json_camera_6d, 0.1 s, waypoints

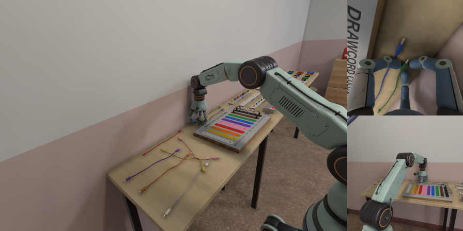R 151 40 1053, 5 88 46, -67 -31 67, 21, tips 0 -18 131, 17 10 132, -16 9 132. Base. Camera 495, -9 -90 -42
{"arm": {"position": [0.151, 0.040, 1.053], "rotation": [-0.737, 0.347, -0.580, -0.674, -0.314, 0.669], "gripper": 0.021, "thumb": [0.000, -0.018, 0.131], "index": [0.017, 0.010, 0.132], "middle": [-0.016, 0.009, 0.132]}, "base": [0.000, 0.000, 0.000]}

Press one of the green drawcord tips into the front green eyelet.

{"arm": {"position": [0.150, 0.042, 1.054], "rotation": [-0.737, 0.347, -0.580, -0.674, -0.315, 0.668], "gripper": 0.007, "thumb": [0.000, -0.012, 0.133], "index": [0.010, 0.005, 0.133], "middle": [-0.009, 0.006, 0.133]}, "base": [0.000, 0.000, 0.000]}
